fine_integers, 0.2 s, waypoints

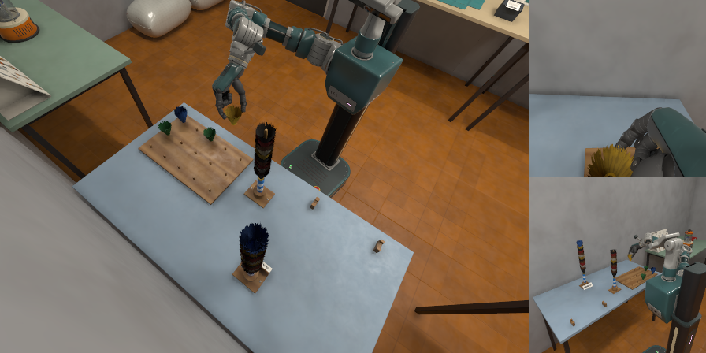R 559 -123 311, 11 44 -89, 97 -24 1, 32, tips 15 14 125, 15 79 125, 6 43 69, -10 41 62, -22 40 56. Base. Camera 904 331 898, -38 -32 -87, -72 69 6
55850,-12270,31125,-22065,-17365,-5368,3213,1513,1389,12455,1487,7867,12537,624,4337,6921,-1001,4131,6158,-2162,4022,5618,0,0,0

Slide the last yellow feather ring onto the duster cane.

56290,-9479,36066,-21624,-17791,-5260,1721,1482,1692,12367,1520,7505,12521,622,4337,6911,-1006,4142,6130,-2130,4023,5619,-15,7,1
